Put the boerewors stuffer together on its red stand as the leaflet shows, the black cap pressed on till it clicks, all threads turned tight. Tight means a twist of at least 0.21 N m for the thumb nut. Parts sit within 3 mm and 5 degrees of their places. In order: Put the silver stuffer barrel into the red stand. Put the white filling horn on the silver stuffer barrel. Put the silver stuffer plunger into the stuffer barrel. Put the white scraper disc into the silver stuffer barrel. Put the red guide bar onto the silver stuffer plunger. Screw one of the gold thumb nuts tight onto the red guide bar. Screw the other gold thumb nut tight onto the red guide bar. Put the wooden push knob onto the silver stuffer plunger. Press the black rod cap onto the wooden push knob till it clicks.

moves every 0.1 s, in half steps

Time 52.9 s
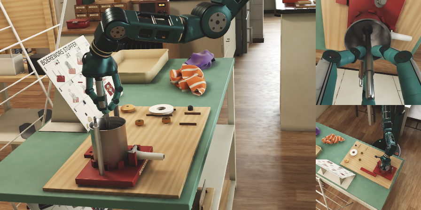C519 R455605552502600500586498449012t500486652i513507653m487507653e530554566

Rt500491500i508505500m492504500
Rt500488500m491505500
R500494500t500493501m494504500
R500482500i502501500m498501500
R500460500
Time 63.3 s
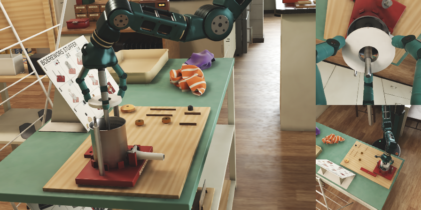C519 R455601551500600501594500465085t500449652i544526652m457525652e532556567

R500554500i477477493m521481494
R500544500i477477493m521481494
R500532500i477477493m521481494
R500524500i477477493m521481494
R500518500t500516498i482482496m517486496
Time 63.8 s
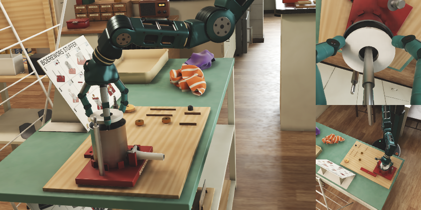C519 R455611551500600501594501465085t500449652i544526652m457525652e533557567

R500510500t500505499i494494499m506495499
Rt500499500i501500500m499500500
Rt500499500
Rt500498500i501501500m499501500
Rt500498500i501501500m498501500
Rt500495500i504503500m494503500
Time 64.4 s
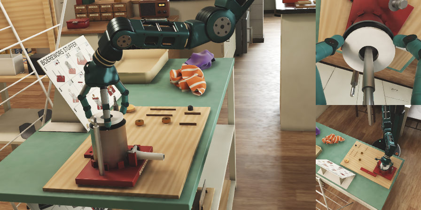C519 R455612551499600501594501465090t500446652i547527652m455526652e533557567

hold
hold
hold
hold
hold
R500490500
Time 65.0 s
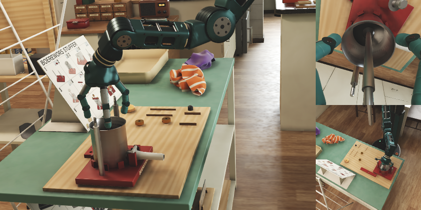C519 R455611551500600501594501465100t500442652i550529652m450529652e533557567

R501476502
R501458506
R504448514t500504500i497499500m503498500
R511452538500498500500t500510500i493496500m508496500
R517466564497494499500t500513500i489494500m511494500
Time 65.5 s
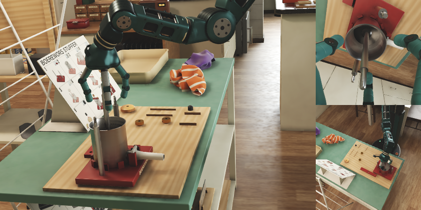C519 R456600557499600501594501467089t500448652i546527652m454526652e534558569

R515482584497492499500t500512500i490494500m511494500
R507490594499492498500t500510500i490494500m510494500
R487492592500492500500t500508499i489494498m511494498
R468490587500492500500t500501500i499499500m501499500
R455490580502494499500t500502500i497498500m503499500
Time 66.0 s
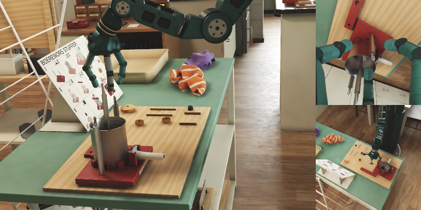C519 R453597581499600499597500474062t500460652i534520652m466519652e534561582

R447488575502494499500t500500501i501500501m499501501
R450488569500494500500
R458492559500496500500
R475500536
R489508516
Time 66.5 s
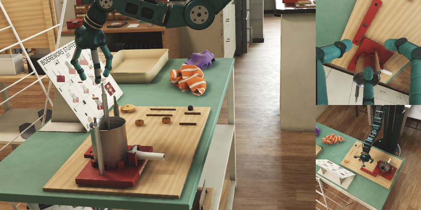C519 R443595596501600500597499477062t500461653i534520652m466520652e525552590

hold
R499502498
hold
hold
hold
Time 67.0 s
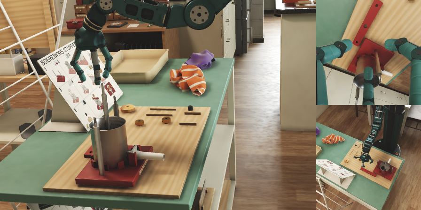C519 R443596596500600500597500477062t500461653i534520652m466520652e525552590

R500506500e502508499
R500518500e500520500
R500532500e500532500
R500542500e502540499
R500550500e503544501
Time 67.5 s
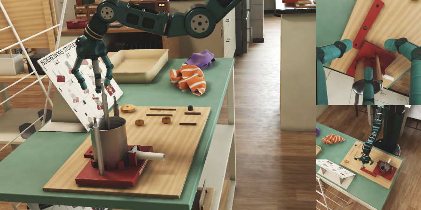C519 R443605596500600500597500477062t500461653i534520652m466520652e525558590

R500552500e503544501
R500546500e503544501
R500542500e500544500
R500542500e500544500
R500542500e500544500
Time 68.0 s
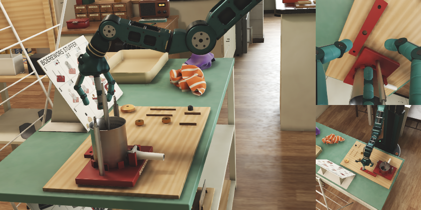C519 R443617596500600500597500477062t500461653i534520652m466520652e525570590

R500544500e502544499
R500544500e502544499
R500542500e500544500
R500542500e500544500
R500542500e500544500
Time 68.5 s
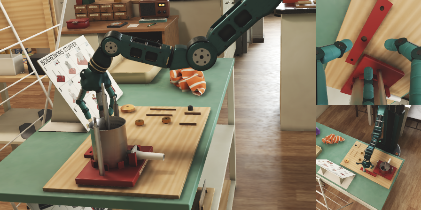C519 R443629596500600500597500477062t500461653i534520652m466520652e525582590

R500538500e500544500
R500526500e500538500
R500512500
hold
hold
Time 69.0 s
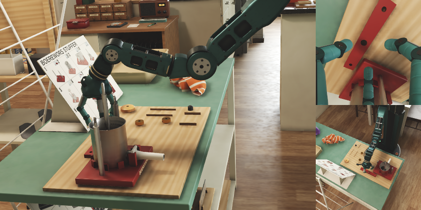C519 R443634596500600500597500477062t500461653i534520652m466520652e525589590

hold
hold
R501512502
R501524502500498500500
R501540502
R500552500
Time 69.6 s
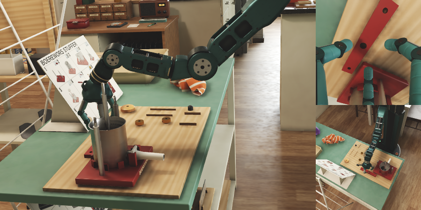C519 R443639596500600500598500478062t500461653i534520652m466520652e525590590

R500550500
R500540500
R500530500
R502522499
R502512499
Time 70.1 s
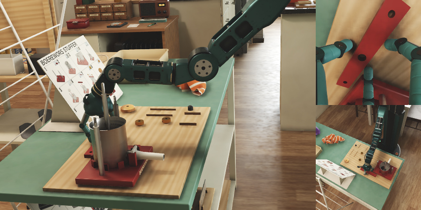C519 R443649596500600500598500478062t500461653i534520652m466520652e526591590

R500506500
hold
Rt500503500i498499500m502499500
Rt500509500i493496500m507496500
R502506499t500513500i490494500m510494500
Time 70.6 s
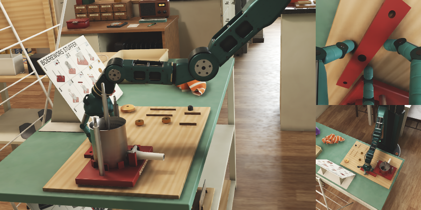C519 R443649596500600500598500478054t500466653i531518652m469518652e526591590

Rt500513500i490494500m510494500
Rt500512500i490494500m510494500
Rt500500499i489494500m499501500
Rt500511495i489494495m511494495
Rt500520491i480489489m521488489
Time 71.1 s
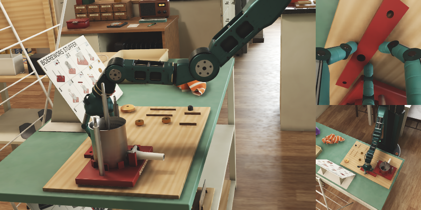C519 R443649597500600500598500478040t500470653i523514652m476514652e526591590

Rt500528487i474485484m528484484
Rt500527488i477486487m524486487
Ri480488489m521487488
R502508499500500500500i482489490m519488489
R502508499500500504500i483488491m518487490
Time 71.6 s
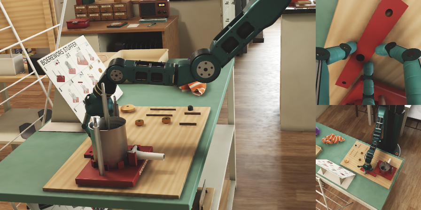C519 R443649597498600501598502478034t500469653i519511650m481511650e527592590

R503508498500500504500i484488491m517487490
R505508497500500504500i484488491m517486490
R505510497500500504500i485488491m516486490
R508510498501500506500i486487491m515486490
R508510498503500505500i487487492m514486491
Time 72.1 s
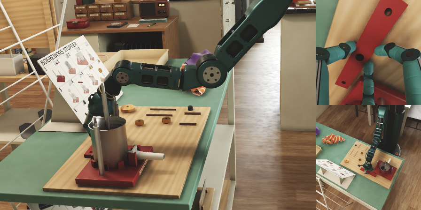C519 R444649596492600501597508478032t500468654i518510650m482510650e531596589

R508512498502500503500t500530487i488487492m513485491
R508512498501500502500i489487492m512485491
R508512498501498502500i490486493m512484492
Ri490486493m511484492
Ri491486493m511484492
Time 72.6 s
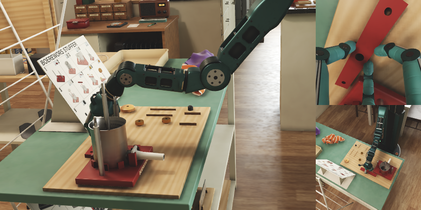C519 R444649596488599502597512478032t500467653i517510649m482510649e534598589

Rt500531486i492486493m510484492
Ri492486493m510483492
Ri493485493m509483492
Ri493485494m509483493
R506510499i494485494m508483493
R506500499i494485495m508482493
R506484499i495485495m507482493
R502454499i496485495m507482493
R497420499i496484495m507482493
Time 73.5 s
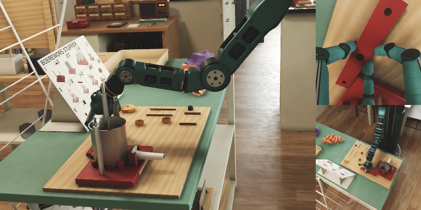C519 R445646596489599503597511479032t500468653i517510649m482510650e534599589

R498400492498502501500i496484494m507482493
R497394483498504501500i496484494m507482493
R496398470500504500500t500531485i496484494m507482493
R493404457500506500500i497484495m507482493
R491410442501510502500i497484495m507482493
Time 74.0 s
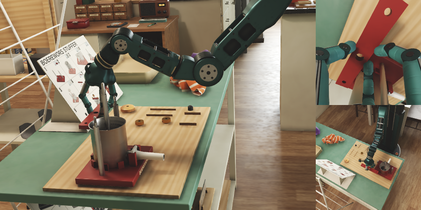C519 R444620590489599503596511475032t500468653i517510649m482510650e528592586

R491418431501510502500i497484495m507482493
R492428423500510500500i497484495m507482493
R491434422500512500500i497484495m507482493
R493434421498512501500t500532485i497484495m507482493
R499432424498510501500i497484495m507482493
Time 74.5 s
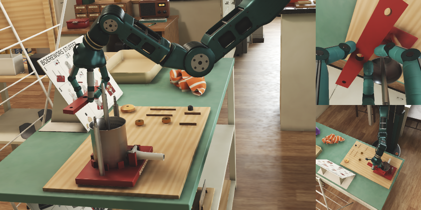C519 R441602569489599504593512465032t500468653i517510649m482510650e519581573

R513426432500504500500i497484495m507482493
R527420444500496500500i497484495m507482493
R542416461500490500500i497484495m507482493
R552418474500486500500i497484495m507482493
R555434484500484500500i497484495m507482493
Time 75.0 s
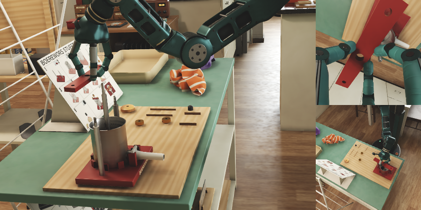C519 R450581555489599504594512469032t500468653i517510649m482510650e517572563

R551458488500484500500i497484495m507482493
R537496492499488498500i497484496m507482494
R521526497499492498500i498484496m507482494
R510534501i498484496m507482493
R503526501i497484496m507482493
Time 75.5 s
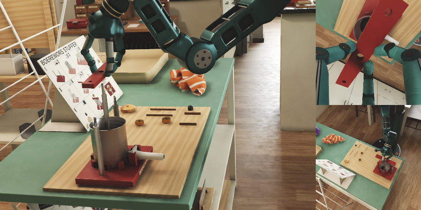C519 R458581553489599502597511478032t500468653i517510650m482510650e520577562

R501512502i497484496m507482493
R503502501i497484496m507482493
Ri498484495m507482493
Ri498484495m507482493
Ri498484495m507482493
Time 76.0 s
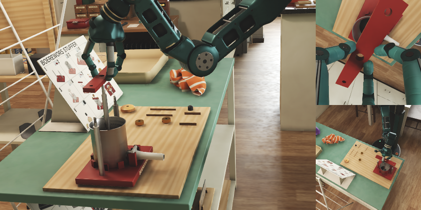C519 R458583553489599502597511478032t500468653i517510650m482510650e521578563

Ri498484496m507482493
Ri498484496m507482493
R503496501i498484496m507482493
Ri498484496m507482493
Ri498484496m507482493
Ri498484496m507482493
Ri498484496m507482493
R501498502499502498500i498484496m507482493
R499500503494502494500i498484496m507482493
R499504503493502492500i498484496m507482493
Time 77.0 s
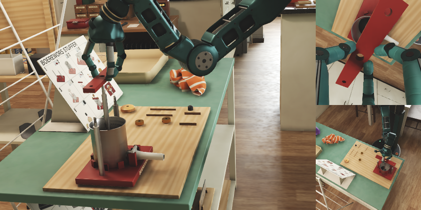C519 R458583554491600501597509477032t500468653i517510650m482510650e520578563

R500506500i498484496m507482493
R500508500i498484496m507482493
R502508499i498484496m507482493
R503508501i498484496m507482493
R503506501i498484496m507482493
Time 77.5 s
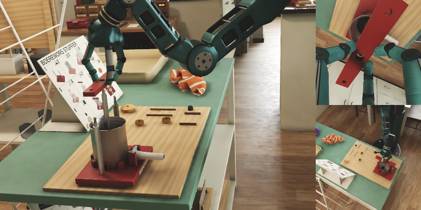C519 R458586554493600499597506476032t500468653i517510650m482510650e520579564

R501508502i498484496m507482493
R500508500i498484496m507482493
R502508499i498484496m507482493
R503508501i498484496m507482493
R501508502i498484496m507482493
